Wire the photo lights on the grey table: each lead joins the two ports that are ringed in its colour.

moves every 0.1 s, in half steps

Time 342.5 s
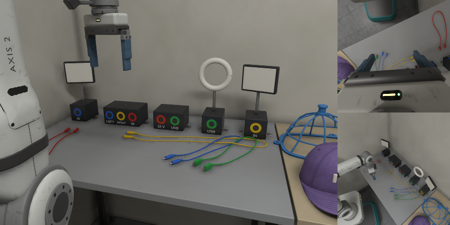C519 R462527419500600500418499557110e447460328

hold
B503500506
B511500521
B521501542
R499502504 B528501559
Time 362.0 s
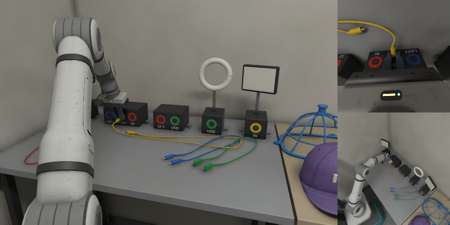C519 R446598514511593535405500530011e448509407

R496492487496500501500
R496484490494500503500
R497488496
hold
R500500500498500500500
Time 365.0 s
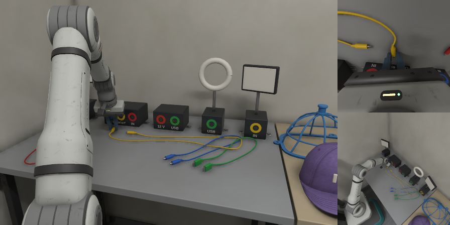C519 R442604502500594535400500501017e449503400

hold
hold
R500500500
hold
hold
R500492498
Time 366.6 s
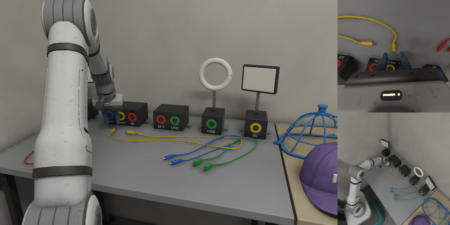C519 R442596498500594535400500501034e449500395

R495536485513508502500
R497542492511506502500
R499538508
R502526510
hold
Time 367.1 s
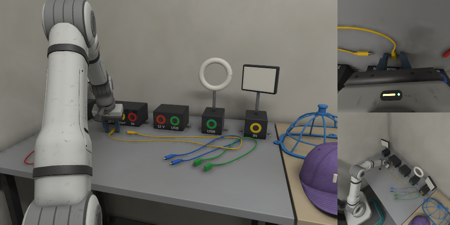C519 R441604498501591540400499505034e448501396

R500500500500500500466
hold
hold
hold
hold
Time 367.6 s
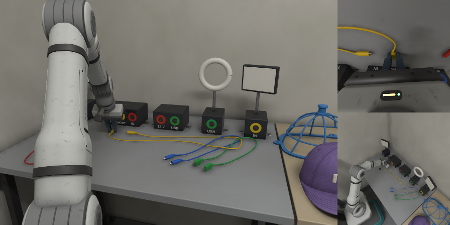C519 R441604498501591540400499505011e448501396

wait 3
R500496500
R500474500
R500450500
R500432500500506500500
R500434500500514500500
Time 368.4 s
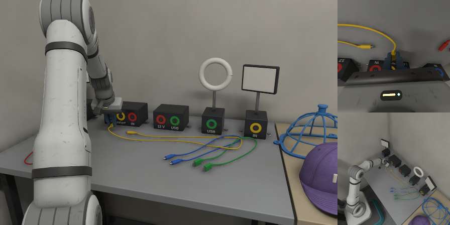C519 R441596498501591540400499506011e449498393

R500460500500522500500
R501492506500528500500
R507514527500528498500
R512520547500524498500
R515518550500516500500
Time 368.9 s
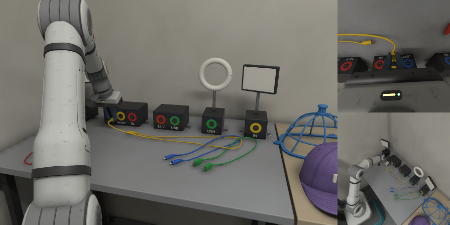C519 R443593503510592539404499527011e447501396

R514512542
R508504525
hold
R500498500
hold
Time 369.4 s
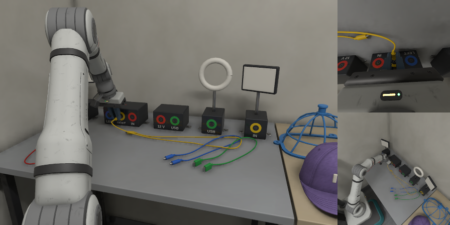C519 R445594509511592539405499530011e447504401

hold
hold
R500500502506500497500
R501502506508500497500
R501502508506500499500
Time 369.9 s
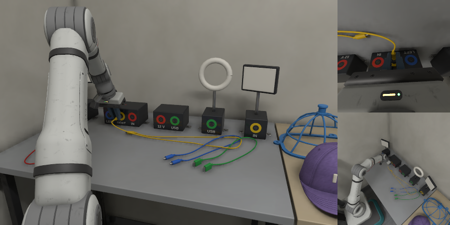C519 R445595509513590542405499530011e447504401

R504500510
R504498513502500500500
R505498515
R505500515502500500500
R505500517504500499500
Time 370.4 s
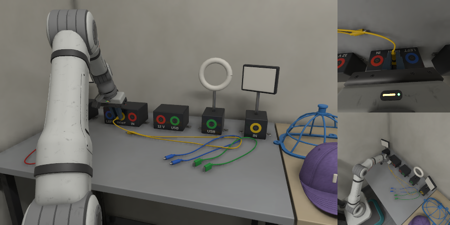C519 R446595512513590542405499531011e447505403

R505500517506500499500
R505500517508500499500
hold
hold
R501500508502500500500
R500500502502500500511
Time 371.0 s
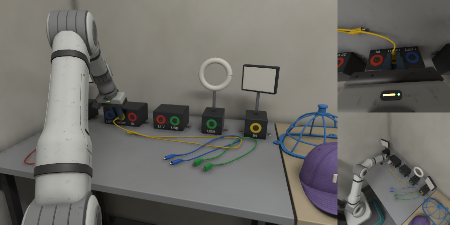C519 R446595513513589544405499531011e447506403

R500500500
hold
hold
R500502498
R496514487
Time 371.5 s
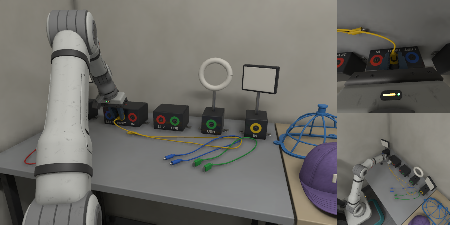C519 R446595513513589544405499531022e447505403

R491528473
R487528460
R485522450
R484514444
R484508444
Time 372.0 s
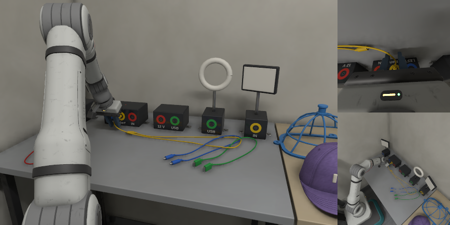C519 R443601503514588545405499531022e446502397

R485506450
R486500454
R487476460
R489446463498498500500
R493424463498492500500
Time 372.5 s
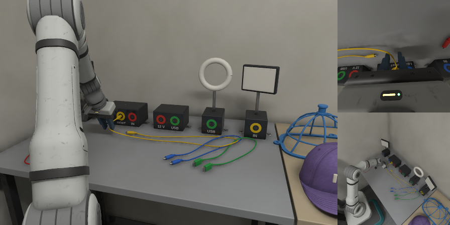C519 R440598492514588545405499531022e445496388

R497422462498486500512
R507442472498474500500
R518470487498466500500
R526492499498460500500
R527500505500458500500
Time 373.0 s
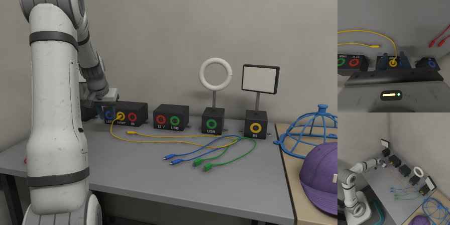C519 R442585486502589545400499507034e450490377

R527504505500456500500
R528506507498454500500
R528504507498452498500
R530504507498450498500
R534506506498446498500
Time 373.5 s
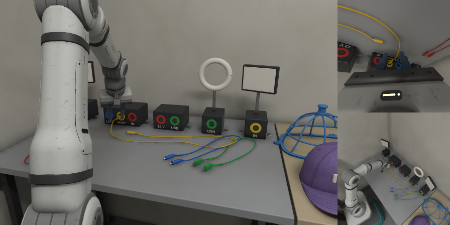C519 R449586487484590541406499466034e455492380

R540506507500440498500
R544506508500432498500
R546508508500428498500
R546508510500426498500
R546510510500426498500
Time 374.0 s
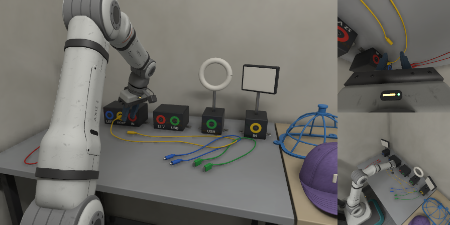C519 R460587489465590525441500419034e464498391

R540516509500432498500
R530526509500442498500
R509534506500462498500
R495538505500482498500
R490526502
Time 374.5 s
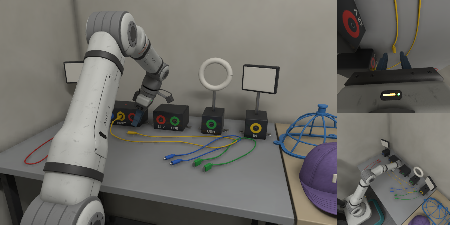C519 R466594492459591508480500402034e469507403

hold
hold
hold
R492512501500500500500
R486524502500498500500
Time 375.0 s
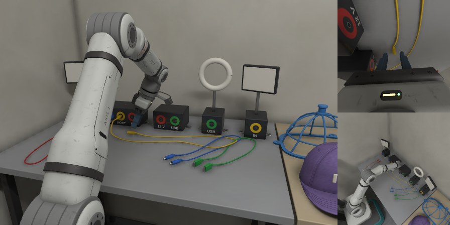C519 R465596492459591509481501402034e469507403

R482532503
R484530501
R488526500
R490520502500500500466
R496512501
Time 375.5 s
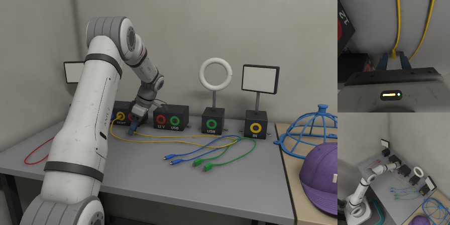C519 R461604492459591508481500402034e468509406

R498504500
hold
R500500500
hold
hold
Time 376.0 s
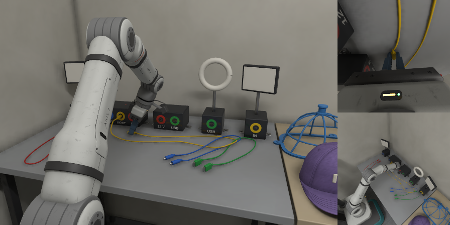C519 R461604492459591508481500402011e468509406

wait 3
R500496500
R500472500
R504446499
R519426493500506500500
R538424487500516500500
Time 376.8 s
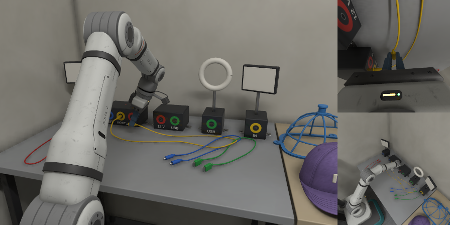C519 R464593492459591509479500402011e468507403

R569444478500530500500
R596472471500542500500
R612494466498548500500
R613498464498548500500
R613498464500548500500
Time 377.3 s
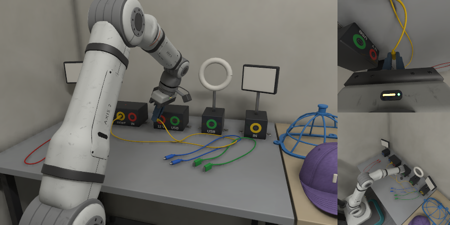C519 R489587484465591523443499418011e474500392

R616498465500548498500
R616498465500550498500
R614498466500550498500
R613498464500548500500
R614498466500548500500
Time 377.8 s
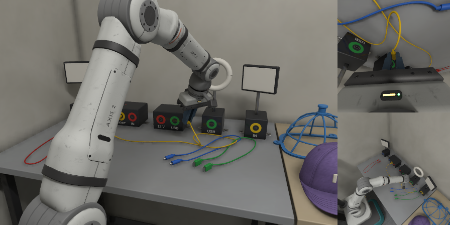C519 R519587474478591536414499449011e482498383

R614498466500548498500
R613496464500550498500
R615496463500550498500
R616498465500548500500
R614498466498548500500
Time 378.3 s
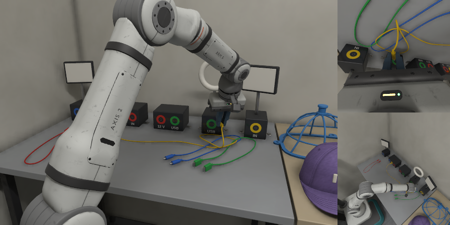C519 R549586465495591541400499491011e490499379

R614500466498550500500
R613500470500548498500
R606506479500544498500
R587522507500532498500
R560536532500520498500
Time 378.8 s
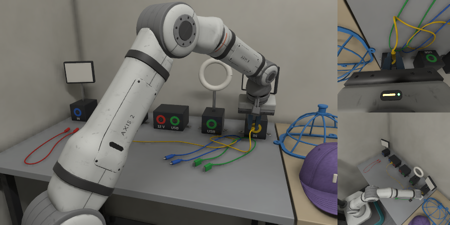C519 R575589461510591540404499527011e500505380

R536540542500510500500
R517530538
R506516521
R499506508
hold
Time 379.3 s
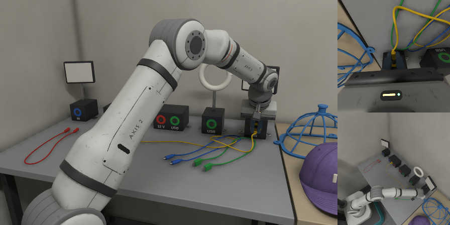C519 R578595467511591539405499530011e506511386

hold
R502498502502500498500
R503498504
R503498508
R502500512
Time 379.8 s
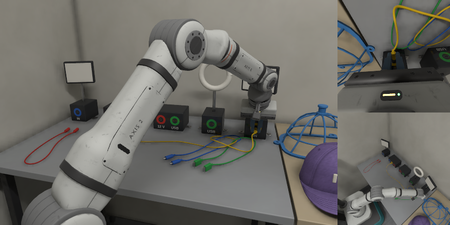C519 R579594469512591540405500530011e505512386

R504500513
R504500513
R505500517502500500500
R504500522506500499500
R504500524508500497500
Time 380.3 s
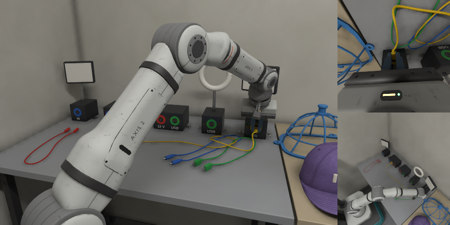C519 R580594471512591540405499530011e507514388

R504500524508500497500
R503500518
hold
R503500518
hold
R503500516
R502500510504500497500
R500500502500500500511
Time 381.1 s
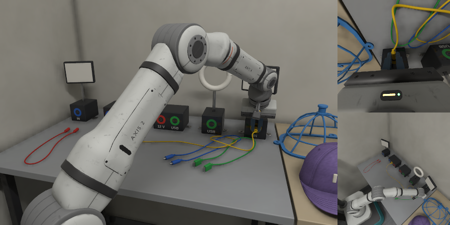C519 R580594471513590541405500531011e507514388

R500500502500500500500
hold
hold
R499496496
R495476481
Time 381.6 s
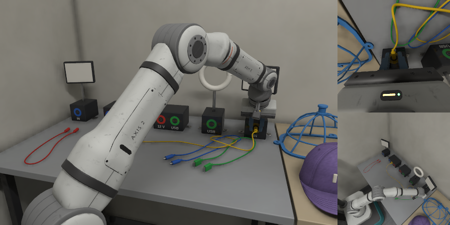C519 R580594472513590541405500530022e506513388

R485454462500494500496
R469446449501478504500
R454454447500458510500
R448476456498442514500
R443494465497432517500
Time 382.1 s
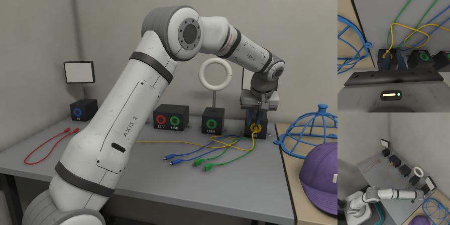C519 R571584460498591542400495505018e503506380

R442506472495428517500
R443506474493426517500
R443504474491426516500
R441506474490428514500
R440506472488428512500
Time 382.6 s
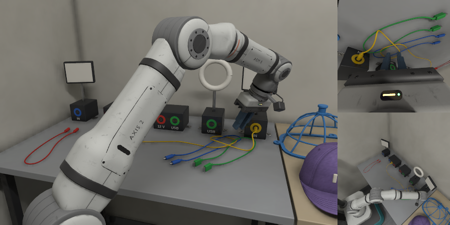C519 R556585453463590523419481445018e507511383

R442506472486428511500
R443506474483428509500
R443504474483428507500
R442504472483428505500
R442504472482428503500
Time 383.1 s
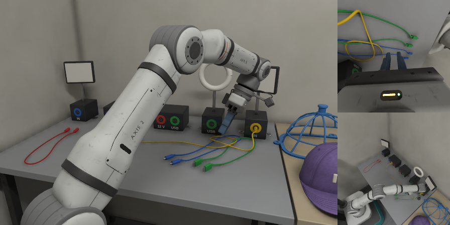C519 R541587446455588482469466411018e504514392

R443504474482428501500
R445504473484428499500
R445506473483428497500
R444504471485430495500
R446510469486434492500
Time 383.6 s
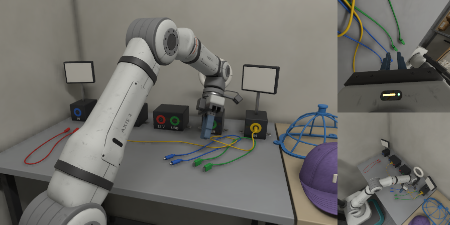C519 R527588439480583447526453416018e490509397

R453518466488442492500
R469528465491462495500
R487532470495482497500
R499522480
hold
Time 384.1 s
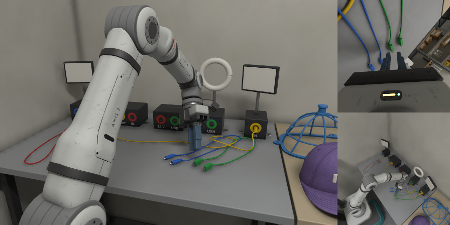C519 R520595432501579439547446430018e482504395

hold
hold
R500514498500498502500
R499526496500494502500
R499532496
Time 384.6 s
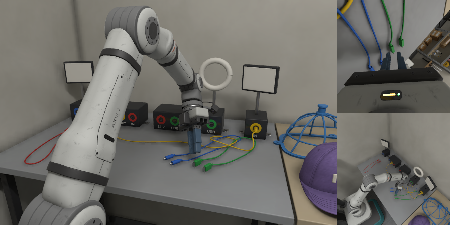C519 R520597431501579439549446431018e482505395

R500526498
R500522500
R500518500
R503510495
R508506490
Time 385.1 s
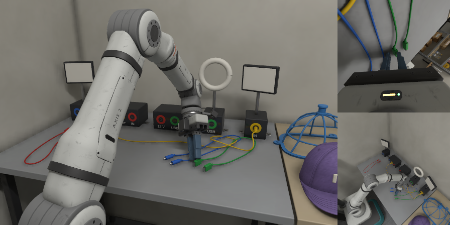C519 R520602431502579439549446431018e483506397

R512506486
R510508486502500502500
R506510491514500512500
R503510495528500521500
R503510495537500528500
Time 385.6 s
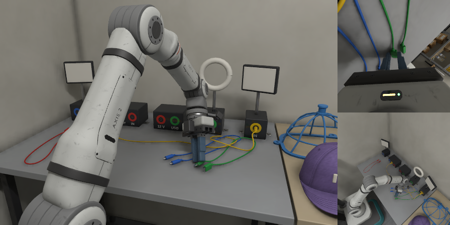C519 R522603428497584446552456427019e484504392

R502510498540500530500
R502510498542500529500
R502508498539500528500
R502508498530500521500
R502506500521500515500
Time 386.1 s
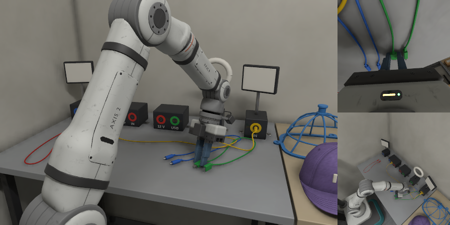C519 R523604428475594477559495419018e487499382

hold
R500504500503500504491
R500504498500500500491
R500504498500500500491
hold
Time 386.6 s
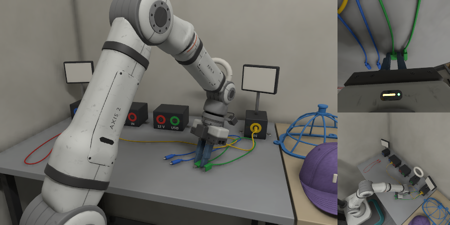C519 R523605428472594481559501419017e488499380

hold
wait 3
R500476500
R500446500500504500500
R501422508500516500500
R505420515500530500500
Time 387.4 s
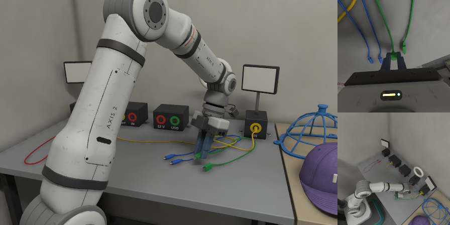C519 R523598428472594482557501418017e486496377

R509446527498548500500
R510474535500562500500
R511494541500568502500
R513498540500570502500
R513498540500570500500
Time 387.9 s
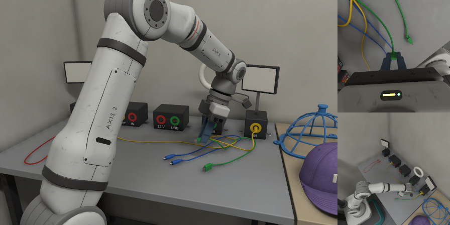C519 R526588437465594499505501400017e487496376

R513498540500570500500
R511496541500572500500
R513498540500572500500
R511498541500570500500
R513498540500570500500
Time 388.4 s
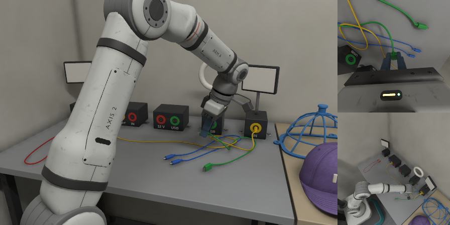C519 R529587447471594519445500417017e487496375

R513496540500570500500
R513498538500570500500
R511498539500570500500
R511498539500572500500
R513496540500572498500
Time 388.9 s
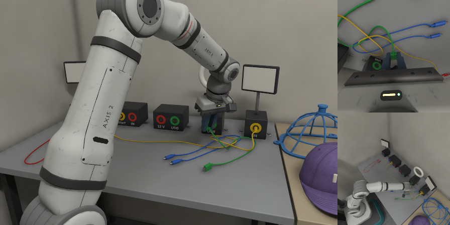C519 R532587458487594533406499466017e483495375

R513496540500570498500
R514498542500568500500
R514504544500564500500
R518520558500552500500
R520534566500536500500
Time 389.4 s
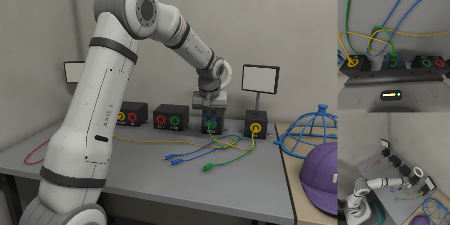C519 R536588470507594534402500522017e482497381

R519538560500520500500
R514530544
R506516523
R503506508
hold
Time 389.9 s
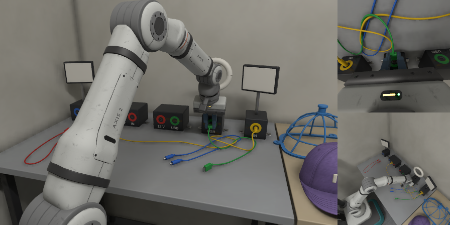C519 R539594479510594533405500530017e486502389

hold
hold
hold
R498500500512500500500
R498502502520500499500
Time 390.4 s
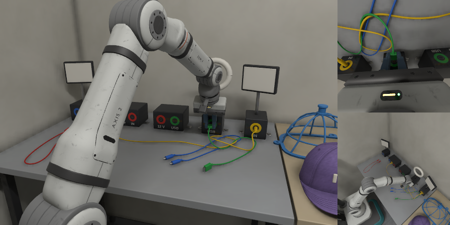C519 R539595480510592538405498530017e486502388

R501500504516500499500
R502500510
R502500514502500500500
R502500514
R504498513
